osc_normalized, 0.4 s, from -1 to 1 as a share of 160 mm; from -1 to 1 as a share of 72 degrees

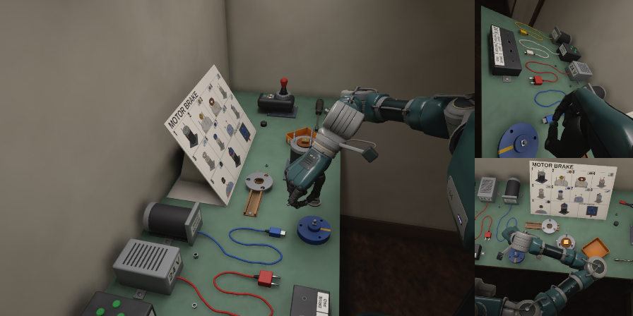R 403 -17 107, 0 0 -100, 69 72 0, 1, tips 17 34 106, 18 57 108, 7 44 66, -10 42 59, -22 41 54. Base. Camera 387 578 682, 23 -77 -59, -96 -26 -4

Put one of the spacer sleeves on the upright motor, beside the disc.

[0.147, -0.611, 0.224, 0.004, -0.008, 0.125, 1.00, 0.000, 0.000, 0.000, 0.000, 0.000, 0.000, 0.000, 0.000, 0.000, 0.000, 0.000, 0.000, 0.000, 0.000, 0.000, 0.000, 0.000, 0.000]
